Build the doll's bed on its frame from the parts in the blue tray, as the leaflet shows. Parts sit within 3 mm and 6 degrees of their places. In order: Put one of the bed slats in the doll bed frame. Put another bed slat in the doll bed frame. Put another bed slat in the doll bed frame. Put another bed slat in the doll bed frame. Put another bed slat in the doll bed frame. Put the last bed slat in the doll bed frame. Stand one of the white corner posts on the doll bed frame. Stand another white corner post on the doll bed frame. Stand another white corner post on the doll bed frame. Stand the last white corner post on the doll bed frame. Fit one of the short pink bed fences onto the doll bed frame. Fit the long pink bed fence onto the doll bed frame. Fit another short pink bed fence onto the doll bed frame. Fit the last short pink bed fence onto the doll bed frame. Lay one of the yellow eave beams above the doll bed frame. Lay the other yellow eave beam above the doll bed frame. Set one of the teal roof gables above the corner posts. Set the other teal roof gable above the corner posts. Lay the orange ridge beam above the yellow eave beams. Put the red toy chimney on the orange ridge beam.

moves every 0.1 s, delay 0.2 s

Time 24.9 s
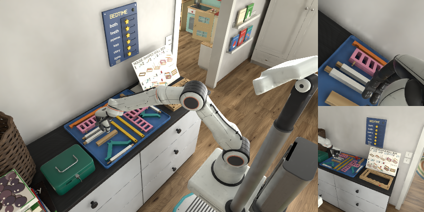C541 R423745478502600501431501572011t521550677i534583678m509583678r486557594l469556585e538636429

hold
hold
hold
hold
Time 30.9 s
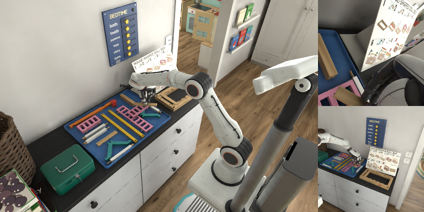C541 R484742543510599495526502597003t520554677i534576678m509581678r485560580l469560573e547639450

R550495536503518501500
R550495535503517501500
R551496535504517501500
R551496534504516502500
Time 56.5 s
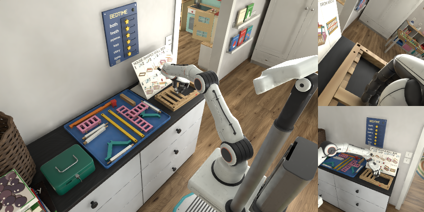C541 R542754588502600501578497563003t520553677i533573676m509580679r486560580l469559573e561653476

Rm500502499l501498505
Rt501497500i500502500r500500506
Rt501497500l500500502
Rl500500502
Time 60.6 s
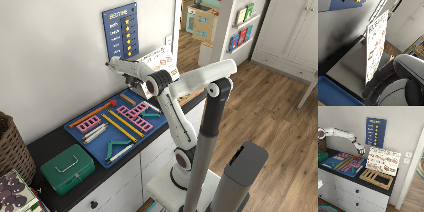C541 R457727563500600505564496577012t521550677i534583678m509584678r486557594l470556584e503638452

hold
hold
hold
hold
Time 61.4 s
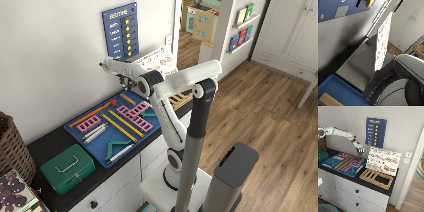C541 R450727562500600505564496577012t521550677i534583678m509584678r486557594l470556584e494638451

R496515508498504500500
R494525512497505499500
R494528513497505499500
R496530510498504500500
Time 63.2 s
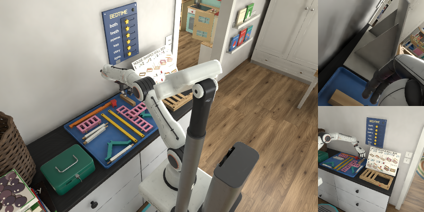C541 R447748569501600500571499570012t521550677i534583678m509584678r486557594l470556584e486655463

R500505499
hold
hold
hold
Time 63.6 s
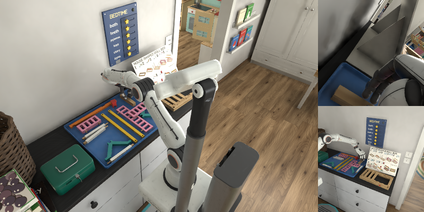C541 R447754569501600500571499570012t521550677i534583678m509584678r486557594l470556584e485657463

Rt500505500i500494500m500496500
hold
Rt500505500i500494499m500495500
R501500499i500494500m500501500
Rt501504499i500498499m500498499
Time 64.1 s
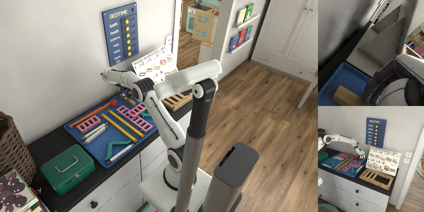C541 R446753569501600500571499570005t521553677i534578678m509581678r486557594l470556584e485657463

Rt501507497i499498498m500496498r500500496l500500497
Rt501510497i499497498m500495498l501500496
Rt501510497r500500496l501501496
Rr500500496l501501496
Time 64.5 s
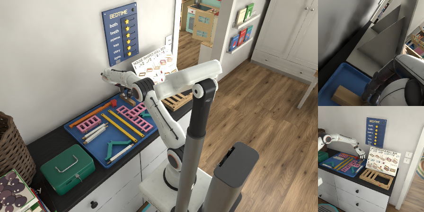C541 R447754569501600500571499570004t521554677i534576677m509581678r486557591l470556582e485657463

Rr500500496
Rr500501496l500501497
Rr500501496l500501497
hold
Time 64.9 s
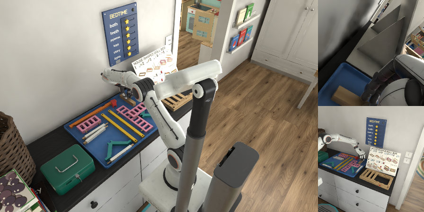C541 R447753569501600500572499570003t521554677i534576678m509581678r486557586l470557578e485657463

R501496499r499501496l500501497
R501488499
R501481499
R500477499500499500500r500502498l500501499
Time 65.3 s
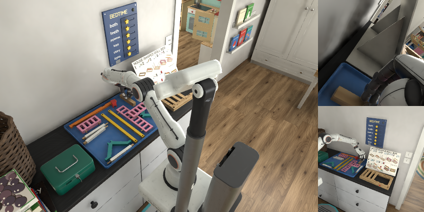C541 R447753569501600500571499570003t520554677i534576678m509582678r486558582l469558574e485656463

R500480499
R501484500
R501490500
hold
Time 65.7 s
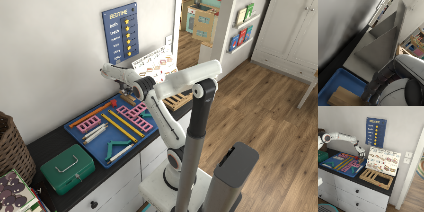C541 R447744568501600500571499571003t520554677i534576678m509582678r486560580l469560572e486653462

R500498499
hold
hold
R507492495498502499500
R515485491497503497500
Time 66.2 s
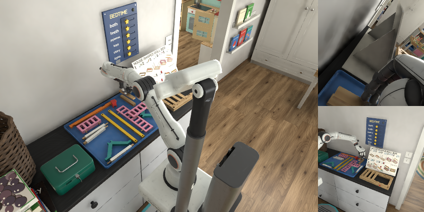C541 R446742569501600500571499571003t520554677i534576678m509582678r486560580l469560572e487653462

R529487486494503496500
R542495481490503496500
R552501481488500498500
R556502484488497500500
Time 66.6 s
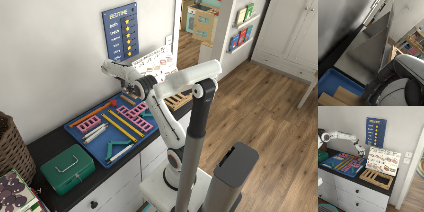C541 R453739565504600495573500568003t520554677i534576678m509582678r486560580l469560572e489650460

R560501487490496502500
R560499492492497503500
R559496500496498503500
R559494508499499503500
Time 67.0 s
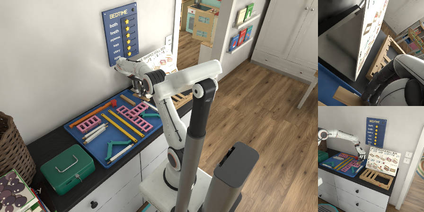C541 R476740557505598479571511569003t520554677i534576678m509582678r486560580l469560572e501640458

R556493516502501502500
R552493523505502501500
R549495528507503499500
R548496530508504498500
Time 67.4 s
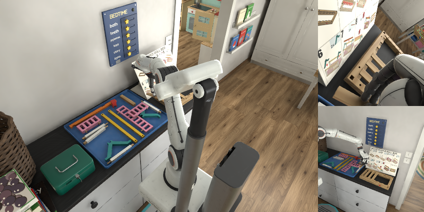C541 R501738561500597476569517570003t520554677i534576678m509582678r486560580l469560572e513634457

R548498533508504498500
R546500533508503498500
R547502534508503498500
R547503533509503498500
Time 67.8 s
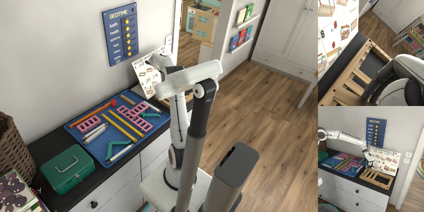C541 R522737575499599486573510568003t520554677i534576678m509582678r486560580l469560572e520637461

R545502530509503499500
R539504525508503499500
R530511518506503499500
R517520510504502500500
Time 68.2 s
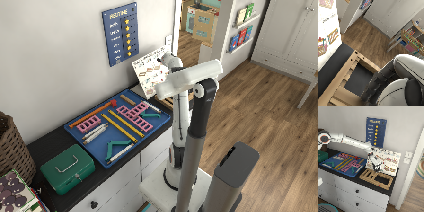C541 R542738590500600496575503566003t520554677i534576678m509582678r486560580l469560572e527642468

R507521504
R501516501
R499508499
hold
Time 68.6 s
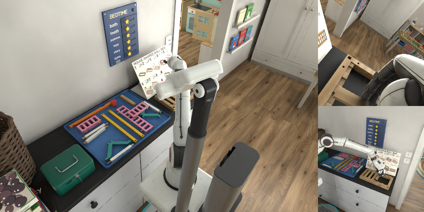C541 R552746596500600500577500563003t520554677i534576678m509582678r486560580l469560572e530648473

hold
hold
R498501499499500498500
R497503499498500497500
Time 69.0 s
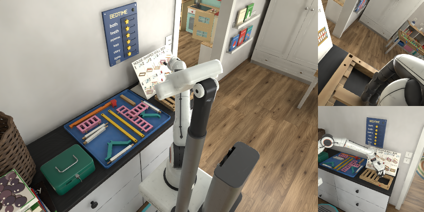C541 R552748596501600501577499563003t520554677i534576678m509582678r486560580l469560572e530648473

R496504498497500497500
R497503498497500497500
R498503499
R499503499
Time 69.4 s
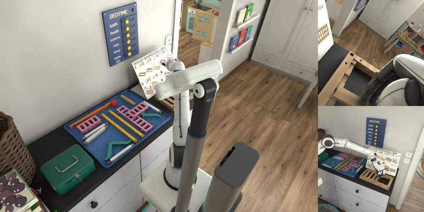C541 R551750596504600498577498563003t520554677i534576678m509582678r486560580l469560572e529650475

R500502499
R500502499
R499501500
hold
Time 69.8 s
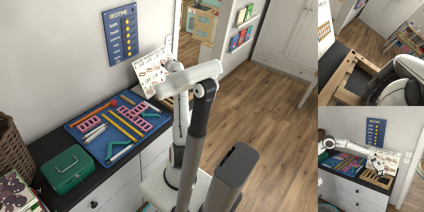C541 R550751596505600497577498563003t520554677i534576678m509582678r486560580l469560572e528652476

R499499500
R499499500501500501500
R500500499502500502500
R501501498503500503500
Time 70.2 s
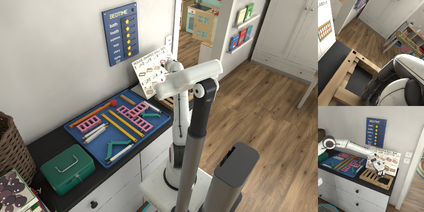C541 R550752596505600497577498563003t520554677i534575678m509582679r486560580l469560572e528652476

R501502498503500503500
R500502498
R500502498
hold
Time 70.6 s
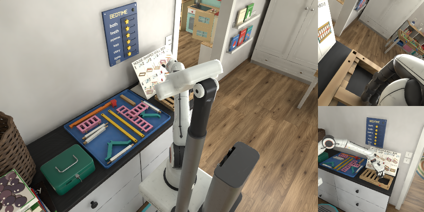C541 R550753596502600500577498563003t519554676i534575678m509582679r486560580l469560572e529651475

R501501499
R502500499501500500500
R502500500
R502500500
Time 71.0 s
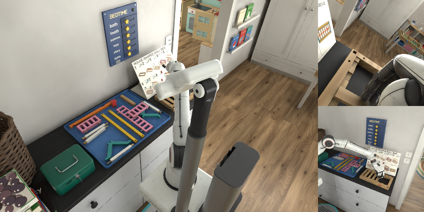C541 R550754596501600501577499563003t519555676i534576678m510582679r486560580l469560572e529651475

R502499500
R502498500500500500500
R502499500
hold
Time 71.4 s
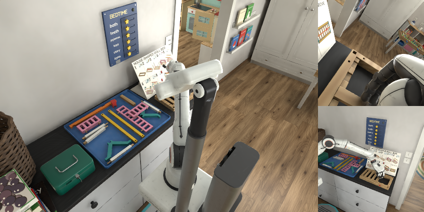C541 R551754596501600501577498563003t520554677i534575678m509581678r486560580l469560572e530651475

R501499499
R500499498
hold
R500499498
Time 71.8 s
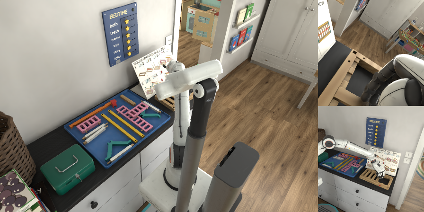C541 R551754597501600501577499563003t520553677i533575677m509581678r486560580l469560572e530651475

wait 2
Rt503509497i499498499m499496498r500501501l501499501
Rt502504499i500502500m499498499r500498503l500500503
Rt502499499i500506500m500501499r500498507l502496507
Rt502496500i500507501m500501500r500497512l501498506
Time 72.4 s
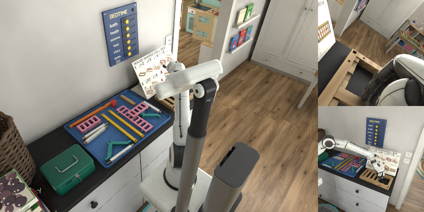C541 R551754596501600501578498563003t520554677i533575677m509581678r486560580l469559573e530651475

Rm500501500
Rr500500506l500500502
Rl500500502
Rt500498501l500500502
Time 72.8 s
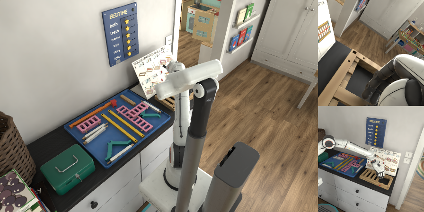C541 R551754596501600501577498563010t522551676i533582678m509582678r486557592l469557580e530651475

Rl500500502
Rl500500502
Rt500499500
Rl501499501
Rl501499501
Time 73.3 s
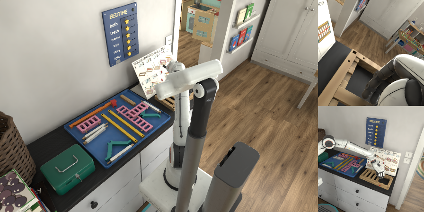C541 R551754596501600501577498563011t521550677i533582678m509583678r486557594l469557583e530651475

hold
hold
R499490499
R498478498
R487472493498501500500t499500500
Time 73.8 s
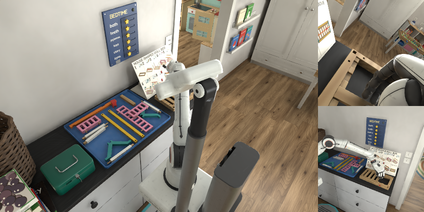C541 R551754596501600501577498563011t521550677i533582678m509583678r486557594l470556584e530651475

R470476485496502500500t500501500
R454486479496502500500
R446495476495502500500
R443502474495502500500
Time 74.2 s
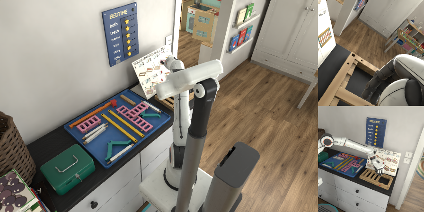C541 R545745593501600499578500562012t521550677i533582678m509583678r486557594l470556584e527647472

R441503473495502500500t500499500
R443504471494503500500
R444504470494504500500
R444505468494504500500
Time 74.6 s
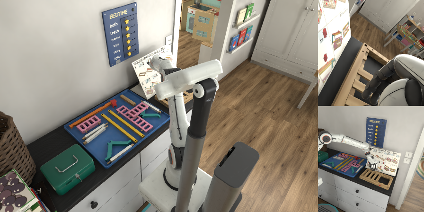C541 R521745583501600493580503559011t521550677i533582678m509583678r486557594l470556584e517644468

R446505469494504500500
R451504472495503500500
R457503477496502500500
R464502482497501501500
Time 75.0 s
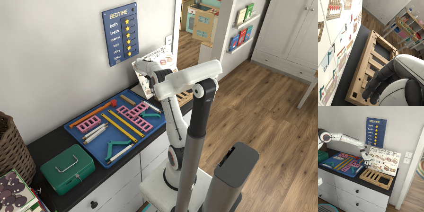C541 R497747569502599486584506554012t521549677i533582678m509583678r486557594l470556584e506645466

R468501487
R470500490499499502500
R470500491500498502500
R469498494501497502500
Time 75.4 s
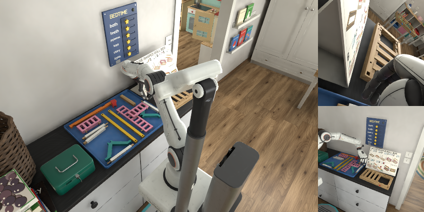C541 R481748561501599483585508552012t521549677i533582678m509583678r486557594l470556584e499647464

R468497498502497502500
R469495502504496502500
R470494504505494501500
R471491507506493501500
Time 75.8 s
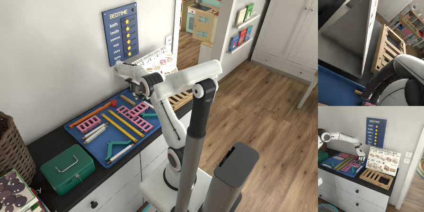C541 R467748559500599484583509555012t521549677i533582678m509583678r486557594l470556584e494649463

R473491511506493501500
R474494513507492501500
R475500514507492501500
R482506511506494501500
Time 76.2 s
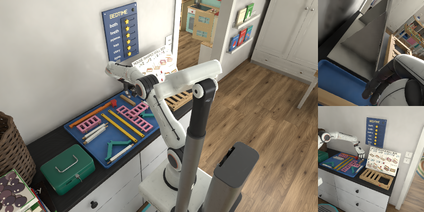C541 R454745563500600492577505564012t521549677i533582678m509583678r486557594l470556584e489651462

R493513505
R499511501
hold
R501500499
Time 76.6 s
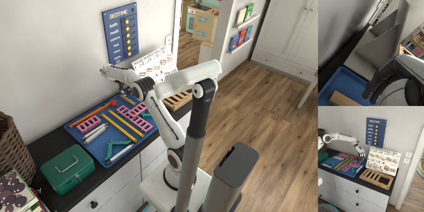C541 R446747568501600499571500570012t521549677i533582678m509583678r486557594l470556584e486655463

hold
hold
hold
hold
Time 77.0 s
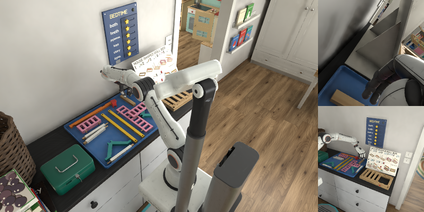C541 R446749568500600500571500570012t521549677i533582678m509583678r486557594l470556584e486655463

R502499500
hold
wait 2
R501506499500499499500
R501514499
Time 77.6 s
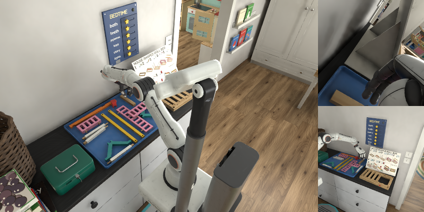C541 R446749569500600500571500570012t521549677i533582678m509583678r486557594l470556584e486655463

R501518499501499499500
R501515499
hold
R500501499
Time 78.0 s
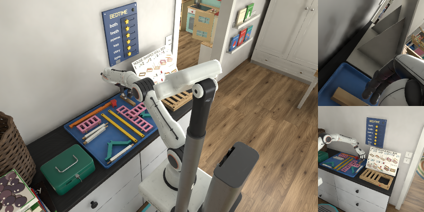C541 R447754569501600500571499571012t521549677i533582678m509583678r486557594l470556584e485657463

hold
hold
Rt500503500i500496500m500497500
Rt500505500i500494500m500495500
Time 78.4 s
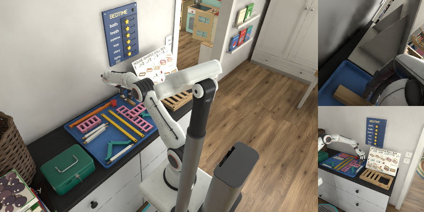C541 R446756569501600500570499571012t521550677i533582678m509583678r486557594l470556584e485657464

Rt500505500i500494500m500495500
Rt500505500i500494500m500499500
Rt500502499i500498499m500497498
Rt501506498i500498499m500496498r500500498l500500499
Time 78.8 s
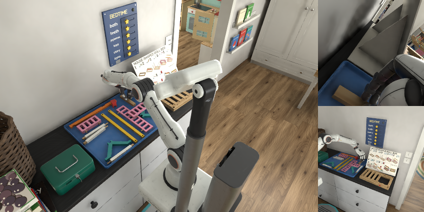C541 R447756569501600501570499571004t521553677i533577679m509580679r486557594l470556584e485657464

Rt501509497i499497498m499494497r500500496l501500496
Rt501511496m499493497r500500496l501501496
Rr500500496l501501496
R501500499r500500496l501501497
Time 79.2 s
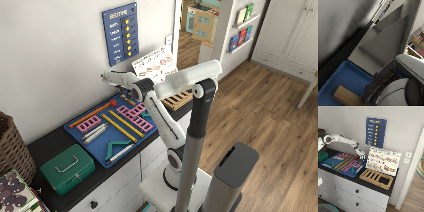C541 R446756569501600501570499571003t521553677i533575678m509580679r486557591l470556581e485657464

Rr500500496l500501497
Rr499501496l500501497
Rr499501496l500501497
R501499499
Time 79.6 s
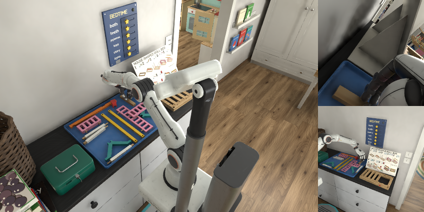C541 R446756569501600501570499571004t521553676i533575678m509580679r486557586l470557577e485657464

R501492499r500501496l500501497
R501484499
R500478500
R500478500r500502499
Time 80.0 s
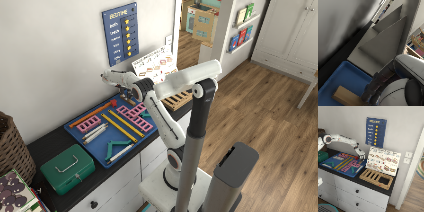C541 R447754568501600500570499571004t520553676i533575678m509580679r486558581l469559573e485657463

R500482499
R501486499
R501492499
Rr499501499
